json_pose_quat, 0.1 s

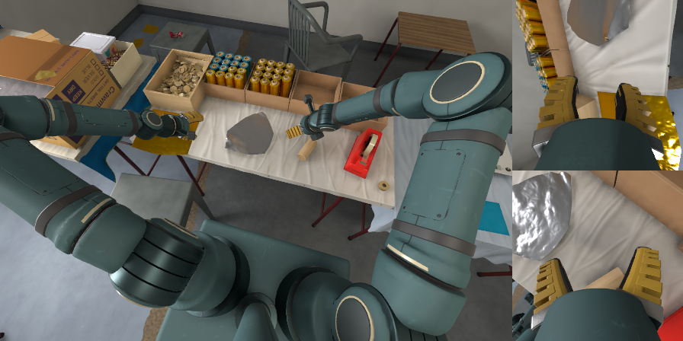R 626 -5 93, 40 35 -85, 70 -71 4, 80. L 501 374 122, 65 -29 -70, -64 28 -72, 53. Camera 72 17 743, 45 13 -89, 28 -96 0
{"right": {"position": [0.626, -0.005, 0.093], "rotation": [0.088, -0.887, -0.370, -0.262], "gripper": 0.080}, "left": {"position": [0.501, 0.374, 0.122], "rotation": [0.211, -0.503, 0.772, -0.326], "gripper": 0.053}}

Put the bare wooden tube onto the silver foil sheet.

{"right": {"position": [0.621, -0.007, 0.093], "rotation": [0.081, -0.907, -0.315, -0.268], "gripper": 0.079}, "left": {"position": [0.501, 0.375, 0.122], "gripper": 0.052}}
